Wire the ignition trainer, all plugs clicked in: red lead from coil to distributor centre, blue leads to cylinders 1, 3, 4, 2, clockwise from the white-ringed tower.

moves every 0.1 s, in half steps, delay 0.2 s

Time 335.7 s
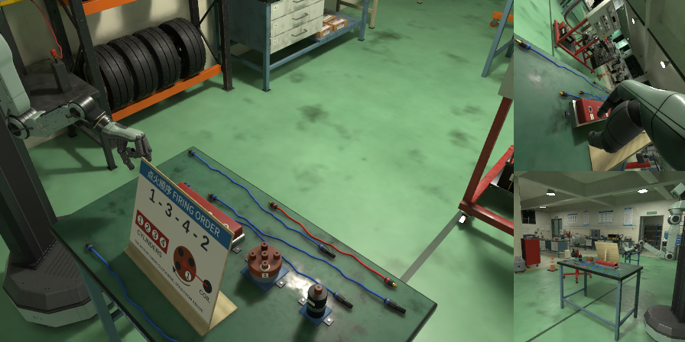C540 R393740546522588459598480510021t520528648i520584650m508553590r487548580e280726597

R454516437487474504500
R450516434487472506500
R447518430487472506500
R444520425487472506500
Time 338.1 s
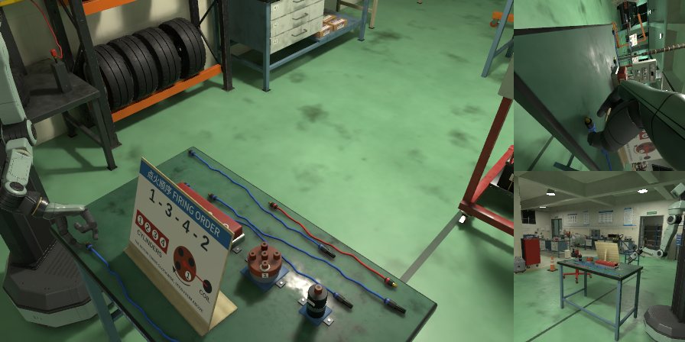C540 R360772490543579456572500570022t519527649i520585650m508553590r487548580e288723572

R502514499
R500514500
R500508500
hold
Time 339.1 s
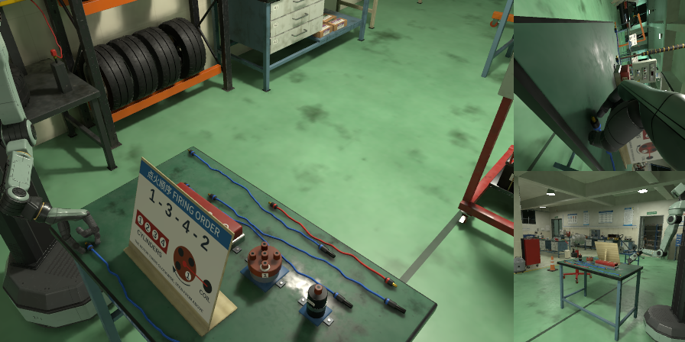C540 R360775490543579456572500570017t519531648i520583650m508553590r487548580e288722571

Rt500503500i501494500
Rt500503500i501493499
Rt500503500i501492499
Rt500503500i501491499
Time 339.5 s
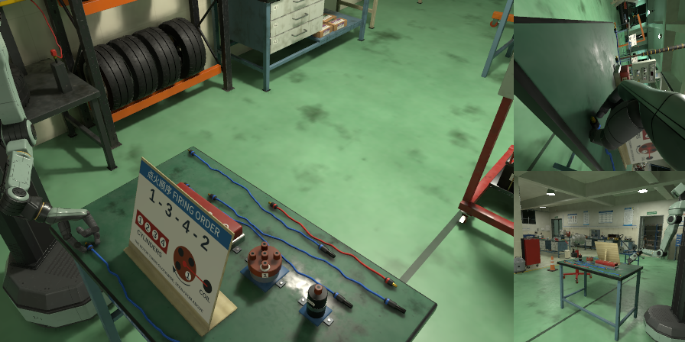C540 R361775490544579456571500570013t519535648i520582651m508553590r487548580e288722571

Rt500503500
Rt500503500i501492499
Rt500503500i501491499
Rt500503500
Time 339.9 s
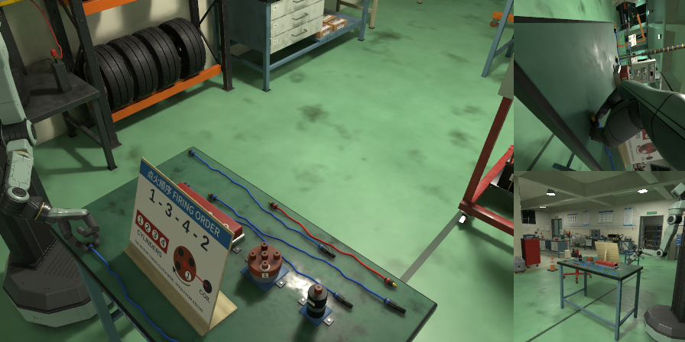C540 R361775490544578456571500570008t520538648i520579651m508553590r487548580e288722571

R498510499t499503500i501491499
Rt500503500i502490499
Rt500499500
Rt501509497i503484495m500500498r500500499
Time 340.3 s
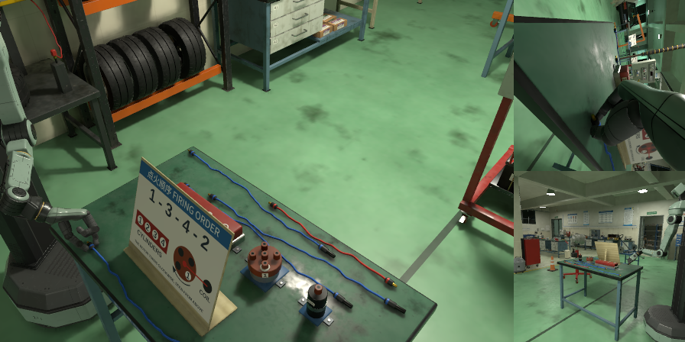C540 R361774490544578456571500570004t519541649i520576652m508553590r487548580e288722571

Rt502520493i504474490m500499496r500500496
Rt503530488i506467485
Ri506469486m500500496r500500496
Rt504529488i506468486m500500496r500500497
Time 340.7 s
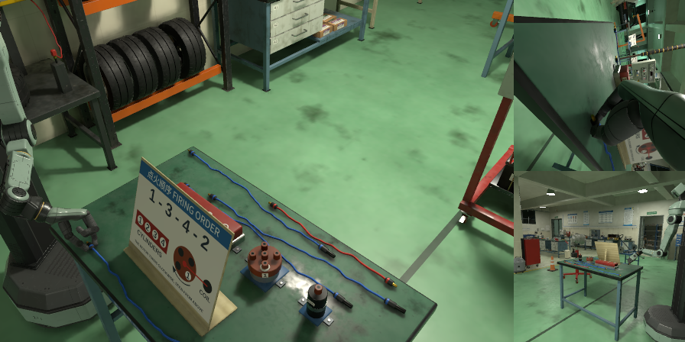C540 R361775490544578456571500570001t520542648i521572651m508552587r487548577e288722571

Rm500500496r500500497
Rm500500496r500501497
hold
Rm500500496r500501497
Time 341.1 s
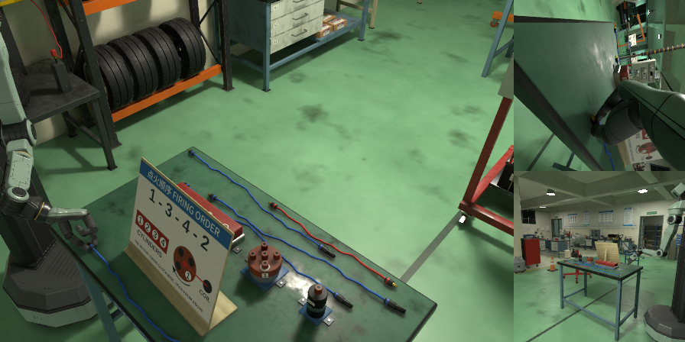C540 R361774490544578456571500570000t519543648i521572651m508552582r487549573e288722571

hold
Rm500501497r500501497
hold
hold
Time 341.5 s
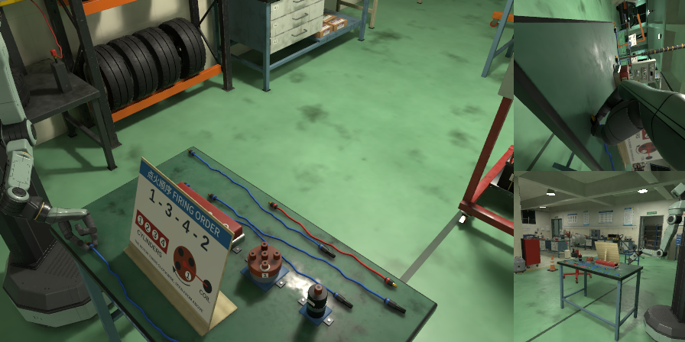C540 R361774490544578456571500570000t519543648i521572651m508553578r487550569e288722571

R498486501m500501499r500501499
R499460502
R504436513
R509426529501500502500t503522492i504475490m500500499r500501499
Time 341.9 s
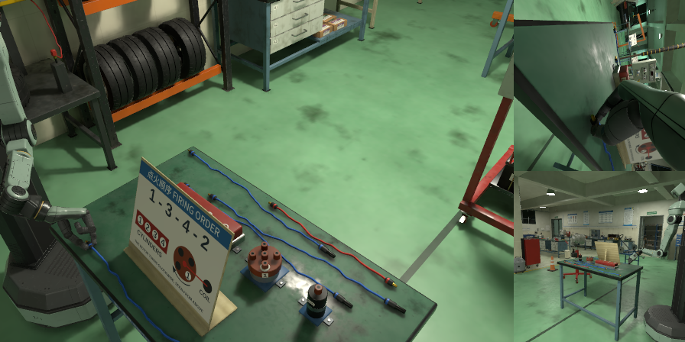C540 R360770490543579456572500570001t520543648i521572651m508554576r487551568e288723572

R515426543504506507500t503517494i503480493
R518432551510514514500t503520493i504477492
R521440554513522517500t503524491i504474490
R523446554514526519500t503527490i505471488
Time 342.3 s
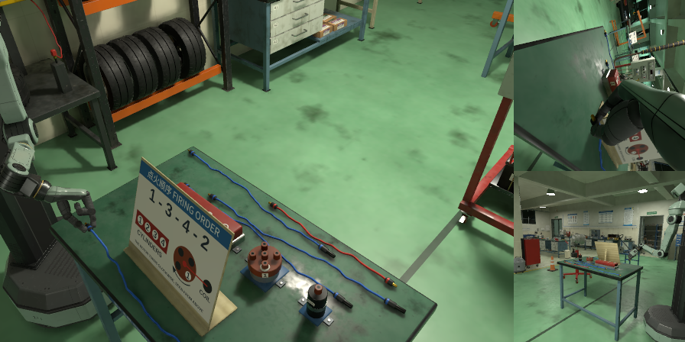C540 R363755499536583456575502566002t520542648i521572651m508554575r487552567e288724576

R522452552515526521500t504529488i506469486
R520454550515526521500
R521458548514526519500
R521460548512528519500
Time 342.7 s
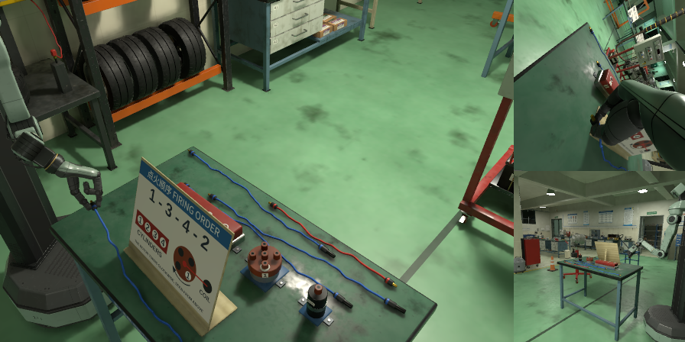C540 R366744510513591460586509550001t520543648i522572651m508554575r487552567e292724578

R521462548510530518500
R521464550510530518500
R520464550507530515500
R520462552502530512500
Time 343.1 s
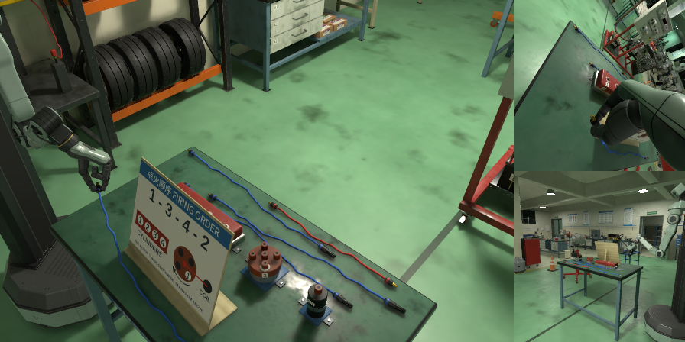C540 R370736522492594467593519530001t520542648i521572651m508554575r487552567e298722578

R519460557497532503500
R519458561491532497500
R517458568487530491500
R518456572484528490500
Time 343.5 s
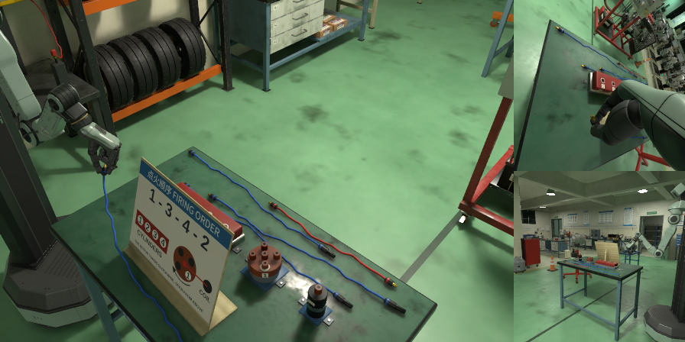C540 R374727534481593468597522506001t520542648i521572651m508554575r487552567e303722582

R518458572483524491500
R517462570481518491500
R517466570479512494500
R515468571477508494500
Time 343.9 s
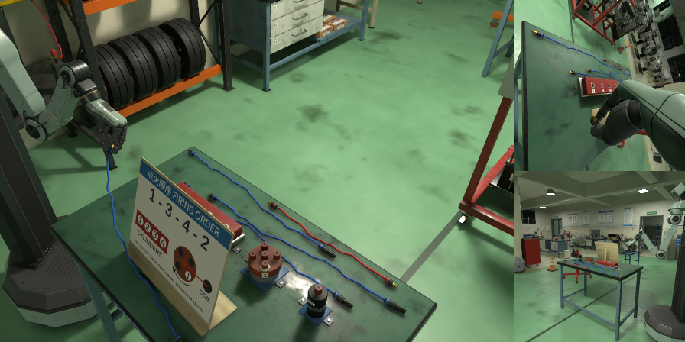C540 R377717549481589459598514485001t520542648i521572651m508554575r487552567e303723590

R515476575480506496500
R512490580483506499500
R513512578487504504500
R524544564495504512500
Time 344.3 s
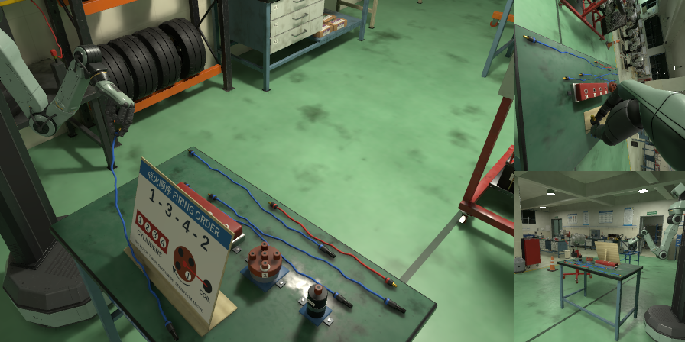C540 R380712566482583447597507478001t520542648i521572651m508554575r487552567e304723598

R534566544501508516500t505530487i506470487
R542578527503508516500
R543580516500504506500
R540578513495494489500
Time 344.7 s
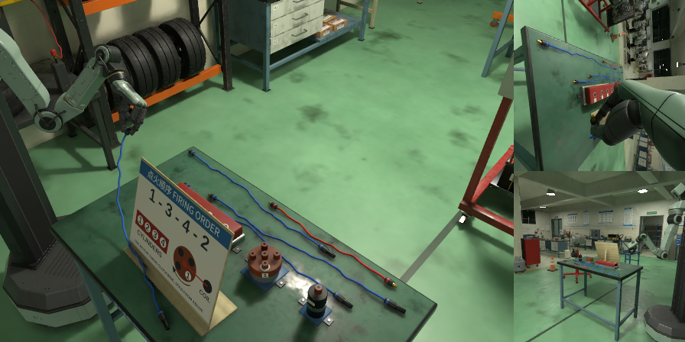C540 R387725576470579446595517473001t520543648i521572651m508554575r487552567e306723602

R535578512493486477500
R535580510494486475500
R538582507496488480500
R541582504
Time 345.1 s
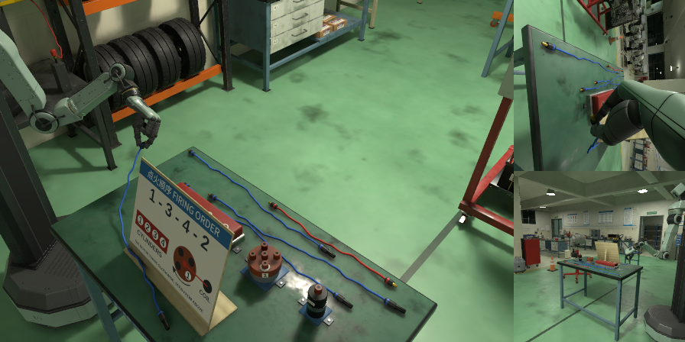C540 R396742579482579441597505478001t520543648i521572651m508554575r487552567e298725601

R541582504
R535576504
R528568502
R521560502
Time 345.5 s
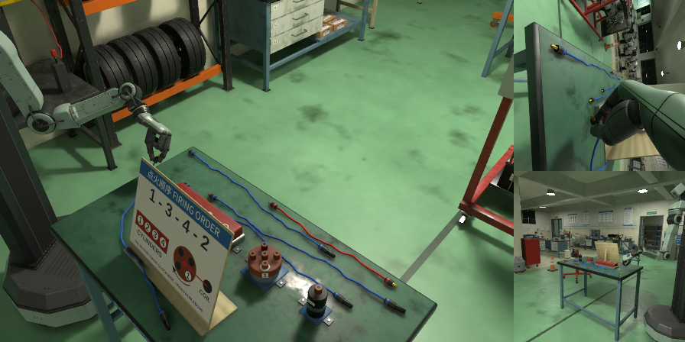C540 R404760580486578439598502480001t520543648i521572651m508554575r487552567e298724602

R515552502
R506546500
R502534499
R500516500
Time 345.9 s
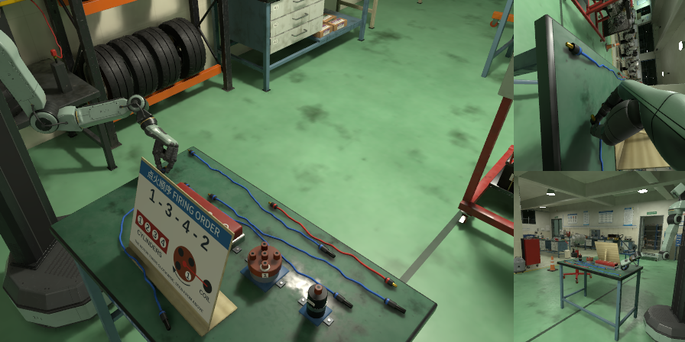C540 R408772581487579440598501480001t520543648i521572651m508554575r487552567e301724602

Rt504524491i505475490
Rt503517494i503482494m500500499
Rt502514496i502486496
Rt502517494i501482494
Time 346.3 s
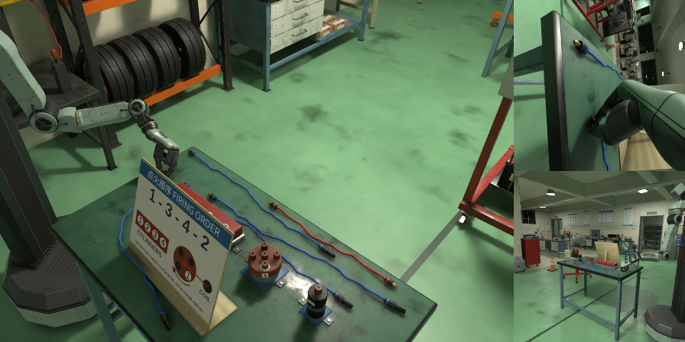C540 R408774581487579440598501481001t521542648i523572651m508554575r487552567e300724602

Rt501514495i502485495m500500501
hold
hold
Rt501508498i501493498
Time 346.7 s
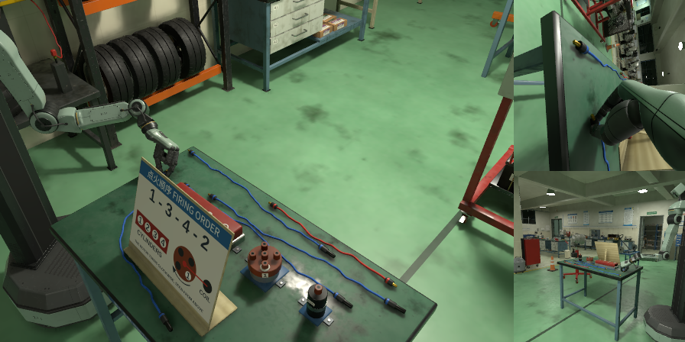C540 R408774581487579440598501481002t521542648i521572651m508554575r487552567e300724602

Rt500501500i500501500m500500499
R500502500t500499500
hold
Rt500499500i500500499
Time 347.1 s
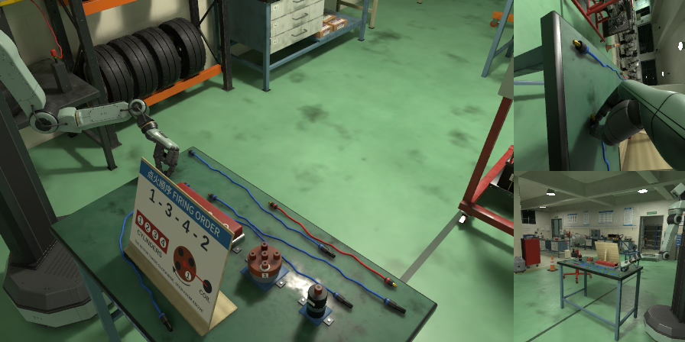C540 R408774581487579440598501481004t521541649i521574651m508554575r487552567e300724602

Rt500499500i500501500
Rt500496500i499504500
Rt500496500i499505500
hold
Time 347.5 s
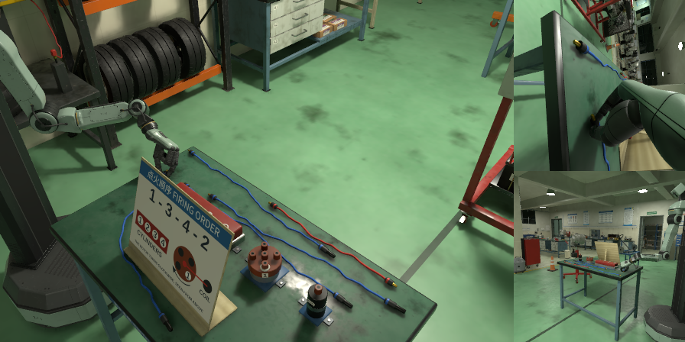C540 R408774581487579440598501481007t521539649i521575651m508554574r487552567e300724602

Rt501500500
Rt500498500i500503500m500498504r500498505
Rt499497500i500503499m500499507r500498506
Ri500502499m500499507r500499506
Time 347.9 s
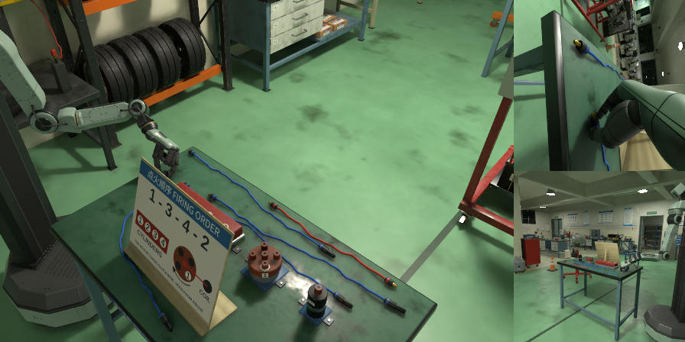C540 R408774581487579440598501481011t521536648i520580651m508553575r487552568e300724602

Rt499498500i500499500m500500506r500499507
R501490504t499496500i499501500m500500503r500499506
R501474510t499495500i499502500m500500503r500498505
R501454516m500500503
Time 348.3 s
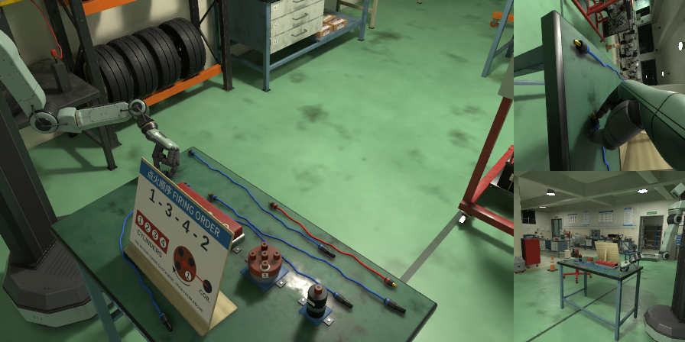C540 R408774581487579440598501481015t520532649i520581650m508552583r487549577e300724602

R499438517t500498500
R493424511m499500503
R484412503500500500500
R478410496m500500503
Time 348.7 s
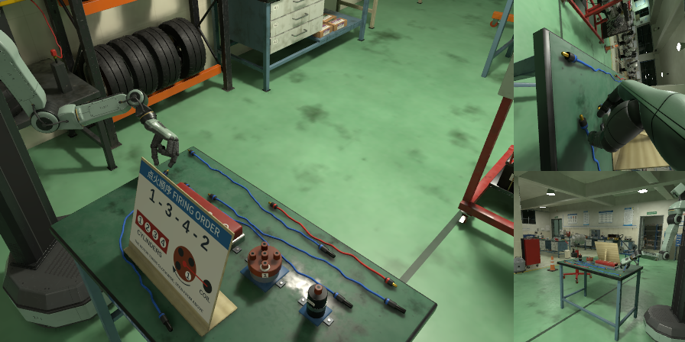C540 R407760584488579440598500481020t519529648i520584650m508552587r487548579e301724603

R476416491
R476426489
R480436489
R485454492
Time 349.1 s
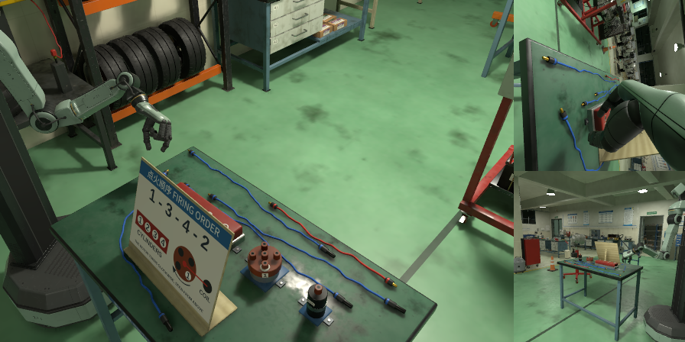C540 R402742583489579440598500481020t519528648i520584650m508552589r487548579e300724602

hold
R499496498
hold
hold
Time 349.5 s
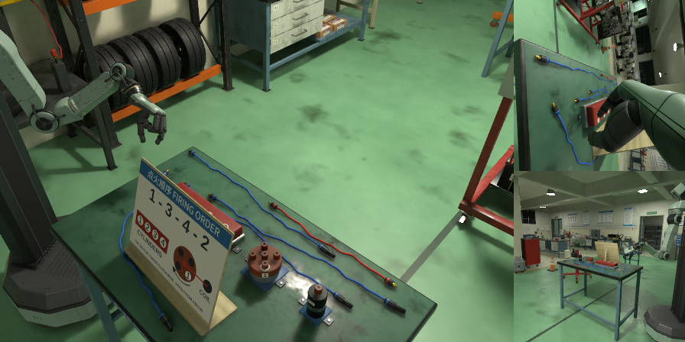C540 R400736582488579440598500481020t519528648i520584650m508552589r487548579e301724602

B500500501
B500500505
B500500512
B500500518
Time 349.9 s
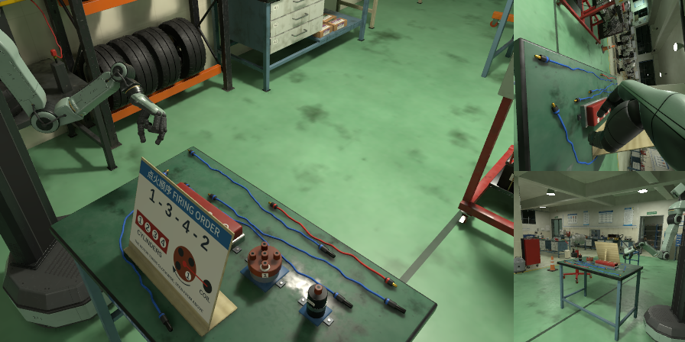C540 R401736582488579440598501481020t519528648i520584650m508552589r487548579e301724603

B500500523
B500500529
R499500502 B500500535
B500500539
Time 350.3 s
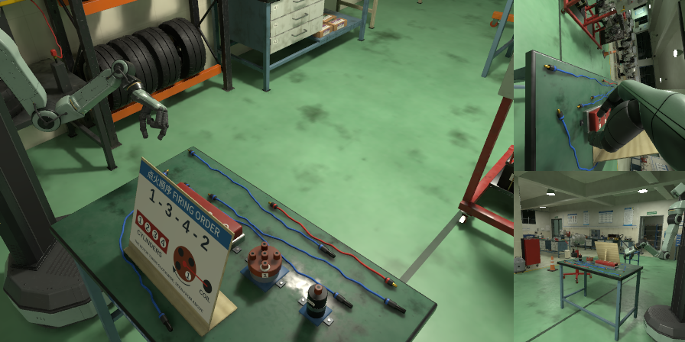C540 R402736592492579439599501488020t519528648i520584650m508552589r487548579e301724606

B500500543
B500500548
B500500553
B500500556
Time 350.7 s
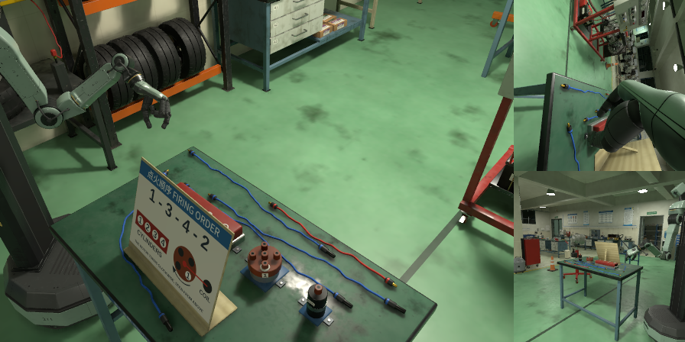C540 R402736612500579439600501501020t519528648i520584650m508552589r487548579e300724611

B500500559
B500500562
B500500565
R501500502 B500500566
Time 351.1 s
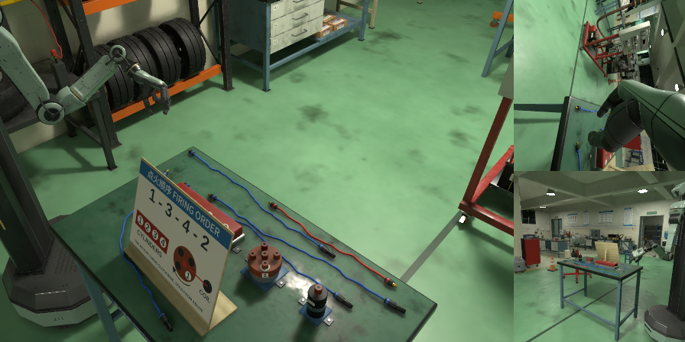C540 R398736637512579440598501520020t519528648i520584650m508552589r487548579e298724618

B500500567
B500500568
B500500569
B500500569
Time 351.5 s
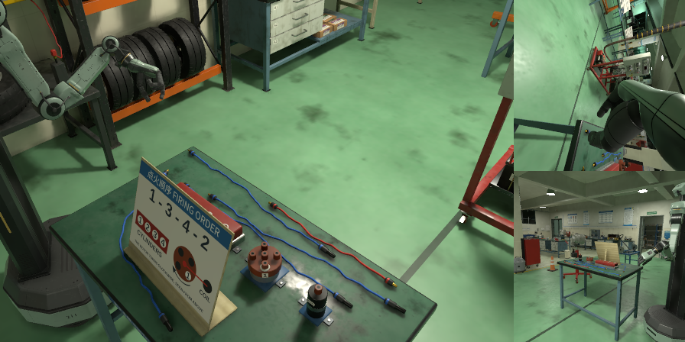C540 R387736665524579443592501539020t519528648i520584650m508552589r487548579e294724626

B500500568
B500500566
B500500564
B500500562
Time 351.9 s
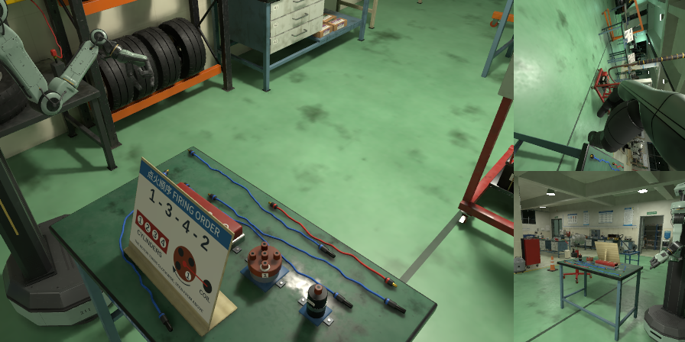C540 R371736691535579450582501558020t519528648i520584650m508552589r487548579e288724633

B500500560
B500500557
B500500553
R501500498 B500500549
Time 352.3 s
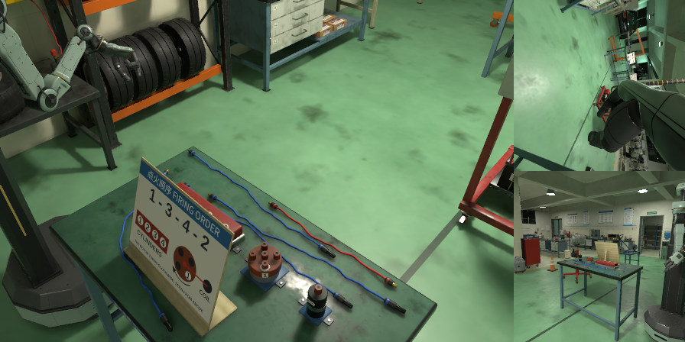C540 R353736710544579457570501572020t519528648i520584650m508552589r487548579e282724637

B500500544
B500500540
B500500535
B500500530
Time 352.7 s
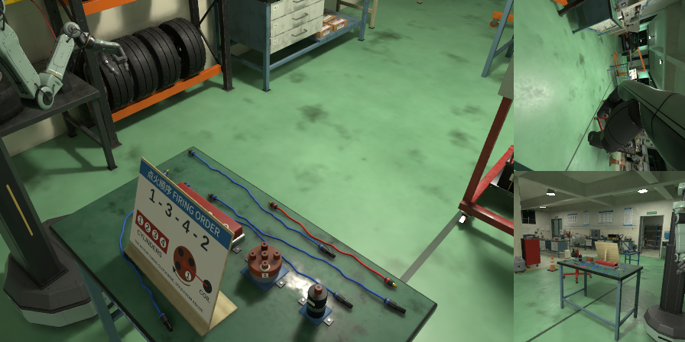C540 R337736722549579464559501581020t519528648i520584650m508552589r487548579e277724640

B500500523
B500500518
R502500499 B500500512
B500500507
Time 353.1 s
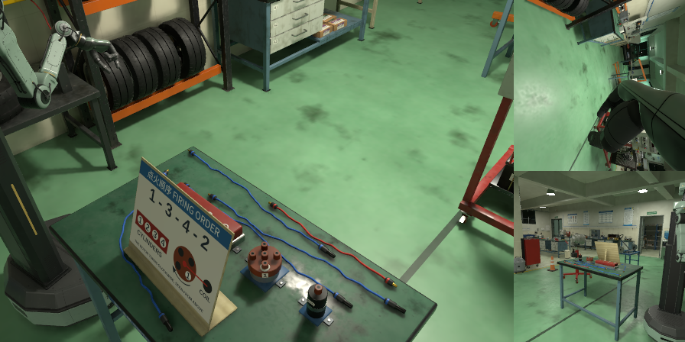C540 R328736727552579467552501585020t519528648i520584650m508552589r487548579e274724641

R502500499 B501500502
B503500498
B507500496
B511500494
